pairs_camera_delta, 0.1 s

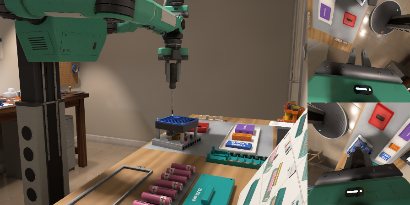R 76 -94 1047, 0 99 16, 97 -4 25, 29. L 106 -326 1239, 0 99 14, -98 -2 18, 18. Base. Camera 309, -1 -99 -15

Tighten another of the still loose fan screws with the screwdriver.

R: position x=+1 y=-5 z=-1 rotation rx=+0.1 ry=-17.8 rz=-2.5 grip=-29 | L: position x=+0 y=+0 z=+0 | base forward=+0 left=+0 turn_left=+0.0
